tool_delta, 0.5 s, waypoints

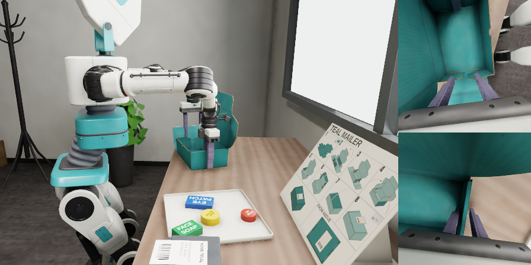R 45 448 1157, 0 100 0, 31 0 -95, 30. L -24 380 1395, 1 100 0, -95 1 -31, 64. Base. Camera 1249, 0 26 97, 100 -1 0

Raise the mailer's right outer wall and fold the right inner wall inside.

R501500501500500500470 L498500514498500500501 B500500500
